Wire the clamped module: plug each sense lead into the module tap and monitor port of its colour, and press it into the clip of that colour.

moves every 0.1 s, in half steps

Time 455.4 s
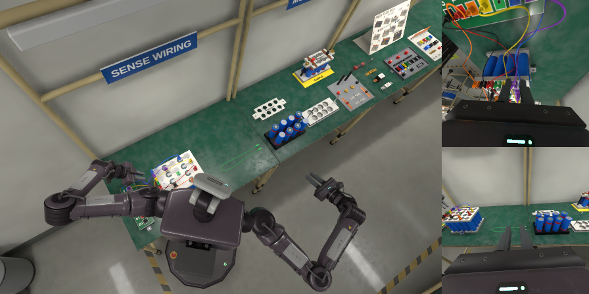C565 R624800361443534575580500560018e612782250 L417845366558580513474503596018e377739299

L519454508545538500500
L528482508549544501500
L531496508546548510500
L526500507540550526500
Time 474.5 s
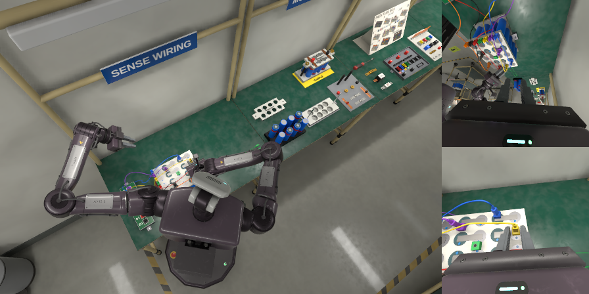C565 R479848392462569562585499552019e573769372 L415802394566574514479500598021e374743304

R533458474498498499500 L627544528
R569454478497490493500 L629546526500498500500
R603460492497482486500 L630544527
R621480512498476482500 L631544525501498498500
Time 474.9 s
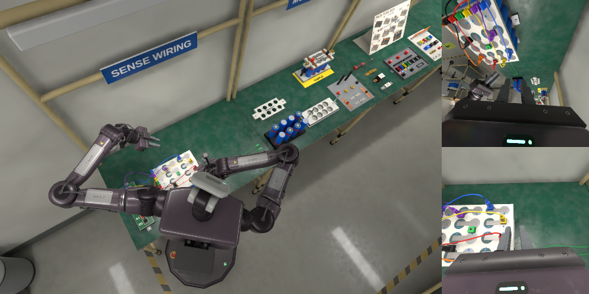C565 R492840389462572558581496559018e589761366 L439811399566574514479500598021e371755315

R626500527496474481500 L629544526
R627506532496474481500e613476402 L626546527500496500500
R627504528498474482500e594482399 L626546527
R630498520500478486500e587494387 L624546525501498498500
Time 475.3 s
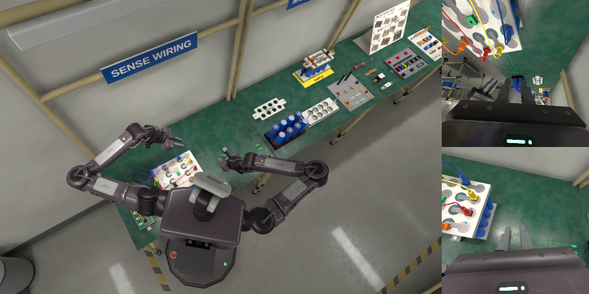C565 R523840396462579548565486575018e614755345 L470822406566574515477501597021e373772337

R630490508503484492500e579508375 L624544525
R630480494504490498500 L627544525
R625472483507494504500 L628544523502498501500e581566595
R621464471508500510500 L625542524
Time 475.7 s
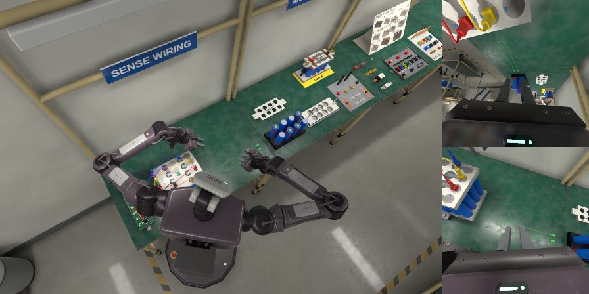C565 R551835394458577548560483578018e629760313 L498832412566573516476500597021e388789358

R615458462510504514500 L620542525
R609452454511508516500 L617544526501498498500
R606448450510510521500 L620546528
R607446448512510522500 L622546529
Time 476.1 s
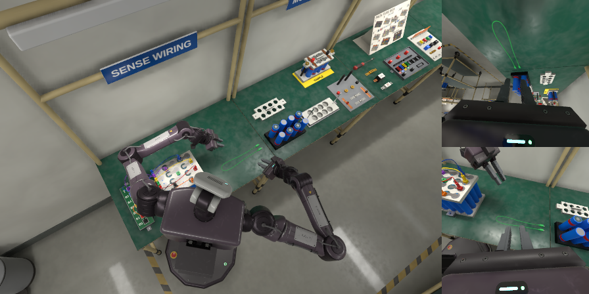C565 R574824384450566557566486574018e627776275 L525842418567573517476500597021e409799372

R609446449512512522500 L622546529501496498500
R607446448512512522500 L622546529
R609444446509510523500 L619544529e619506527
R609444446509510523500 L611540527e617496518
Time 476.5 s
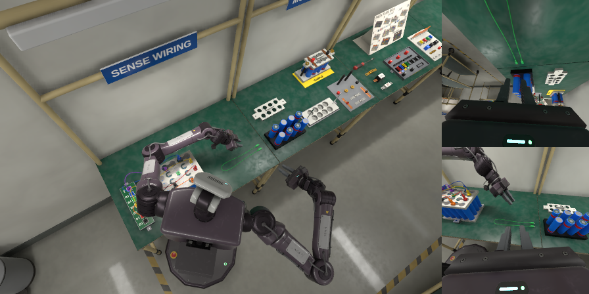C565 R598812373445551566574492567018e615784255 L553852424567572517474501597021e435803380

R607444448512512522500 L600538526503498499500e610496507
R598448451510510521500 L575530520e588496500
R589452455509508520500 L549520513
R567462467507506514500 L522508510
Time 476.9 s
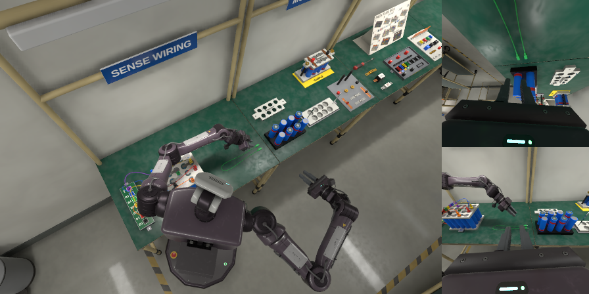C565 R619802363443536574579498561018e610784250 L569858427567572518474500596021e454802380

R546472477505506508500
R522484488502504504500
hold
R498498499
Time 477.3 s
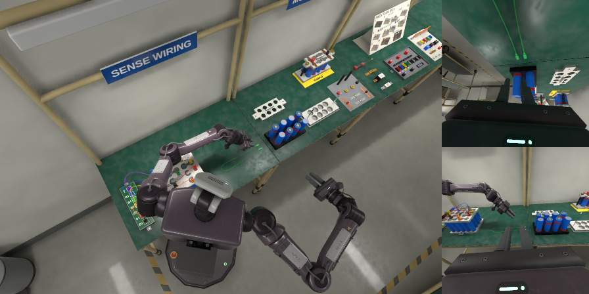C565 R624799361444533576580500560018e610783249 L568858428567572519473500596021e455802380

hold
hold
hold
R496500500
R493502500e503510507 L496498500
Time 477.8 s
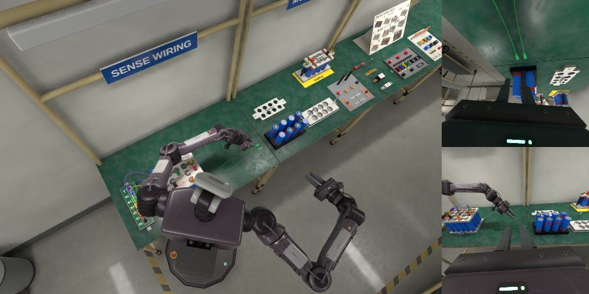C565 R624800361444534576580500560018e611783249 L569858428567572519473500596021e455802380

R491500499e504508505 L496498500
L496498500
hold
hold
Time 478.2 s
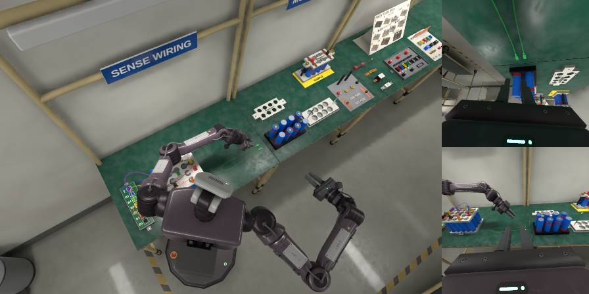C565 R623800361444534576580500560018e610784249 L568858428567572519473500596021e455802380

hold
B500497502
B499490508
B499481515
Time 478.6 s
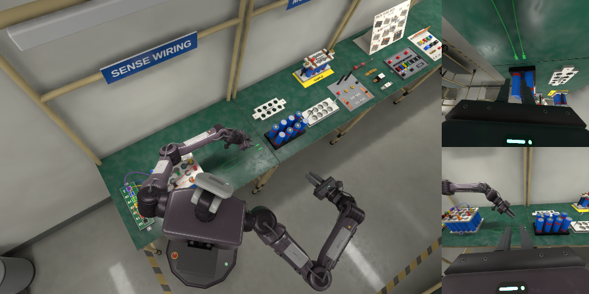C565 R624800362443534575579499561018e612784250 L568858429567572520472500596021e456802379

R504502498 B499471522
B499462528
B498456534
B498451538
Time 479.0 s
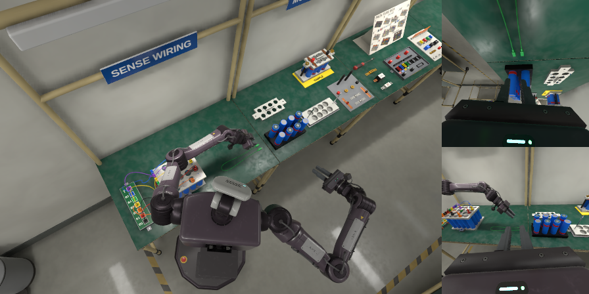C565 R635800371436534569574500568018e631784257 L573858432564572526463500593021e464802373

B498448540
B499447541
B499448541
B498450540
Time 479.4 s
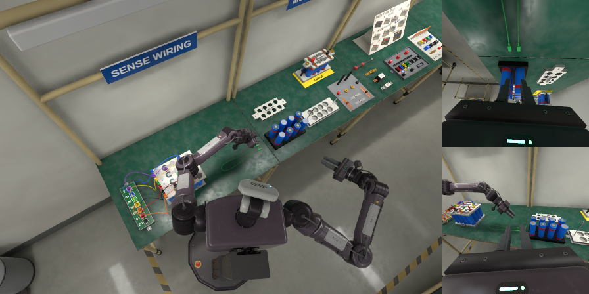C565 R645800382429533562566500575018e656784271 L577858436561572533453499588021e476802365

B498454536
B499460531
R496496495500500500500 B499467525
B499475520
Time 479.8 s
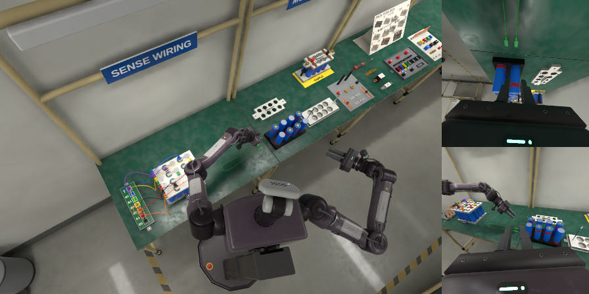C565 R654800394423533554557500582018e675784283 L580858441557572539444500583021e486802359

B499485513
hold
hold
hold
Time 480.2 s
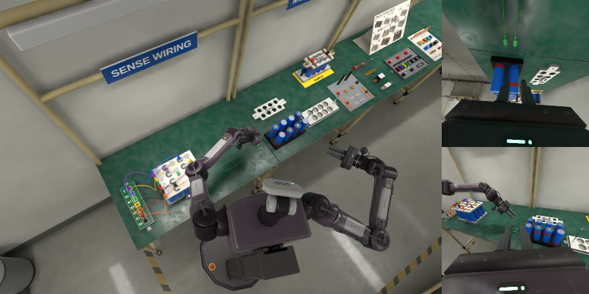C565 R654800396422534553556500583018e679784286 L579858441557572540443500582021e488802358

hold
hold
hold
hold
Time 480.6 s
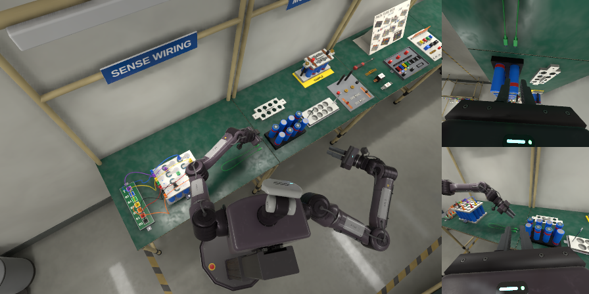C565 R655800396422533553556500583018e679784286 L580858441557572540443500582021e489802358

hold
hold
L497476498
L496460500499496497500
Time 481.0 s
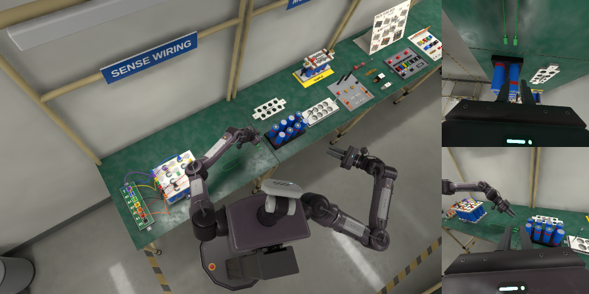C565 R654800396422534553556500583018e679784286 L580856441557572540443500582021e488802358

L489480502497488491500
L484522502494486487500
L497564498499496494500
L513590494504506505500
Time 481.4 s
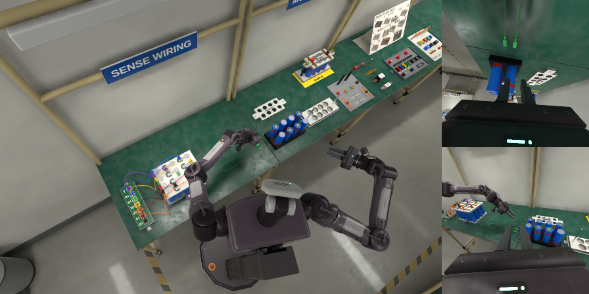C565 R654800396422534553556500583018e679784286 L579863442558570542439504579021e488805356

L518592490503510509500
L513578492503508507500
L506558494
L500540496
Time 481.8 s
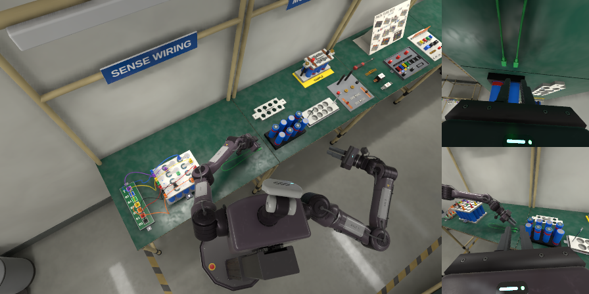C565 R654800396422534553556500583018e679784286 L582879441557572540442501581021e496809355

L497516498502500501500
hold
hold
L498514496
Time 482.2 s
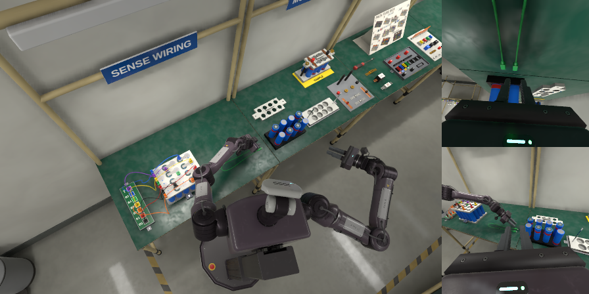C565 R654800396422534553556500583018e679784286 L581880441557572540442500582021e497809355

L497530493
L497536491
L497532493498498499500
L498526496
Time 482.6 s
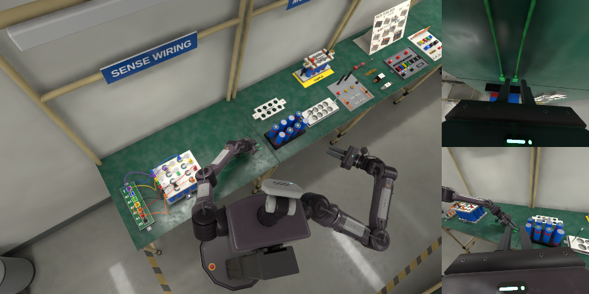C565 R654800396422534553556500583018e679784286 L581888440557572540442501581021e500811354

L498520496500500500479
L498510496
hold
hold
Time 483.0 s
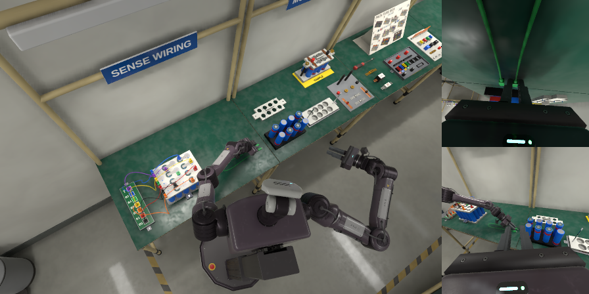C565 R654800396422534553556500583018e679784286 L581890440557572540442501581011e502811354

hold
hold
L499492497
L499468497
L498436499e466484512
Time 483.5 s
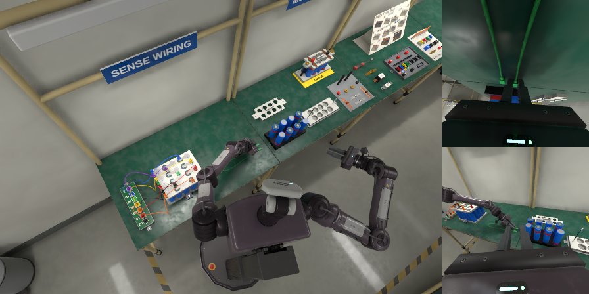C565 R654800396422533553556500583018e679784286 L581888440557572540442500581011e500811354

L497402498e454474516
L495378497e451468516
L482368495503500502500
L463372495507498504500
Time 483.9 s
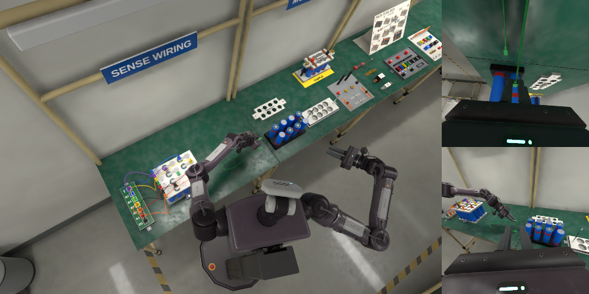C565 R654800396422533553556500583018e679784286 L579864440556572541441499581011e488805356

L434388495510494507500
L407402492516492508500
L389418490520492510500
L379426491521492511500e409474465
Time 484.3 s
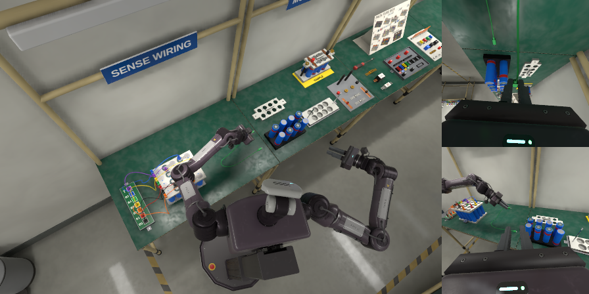C565 R654800396422533553556500583018e679784286 L561842438549570552438486577011e470801352

L377432492521490511500e411472457
L377434492521490511500e417472451
L379434491521490511500e423472446
L381430492520490510500e430472443
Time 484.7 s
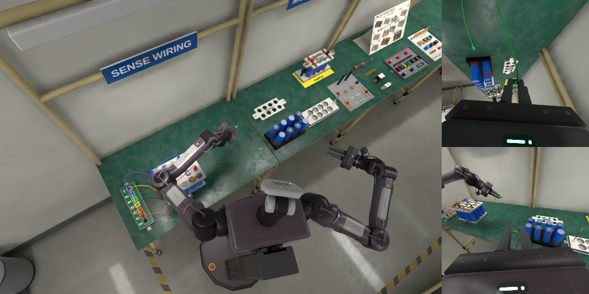C565 R654800396422533553556500583018e679784286 L535827437539564566434469568011e451794341

L383424493519490508500e437466443
L389418495517492506500
L396410499515492503500
L402404501513494499500
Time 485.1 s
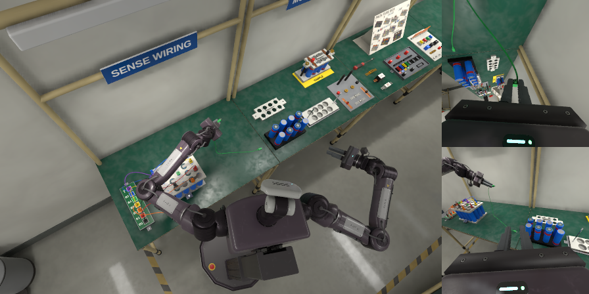C565 R654800396422533553556500583018e679784286 L510809436531556577431458559011e438787329

L410396506512496496500
L418390509509496494500
L428384513505496489500
L435382513503498485500e495460504
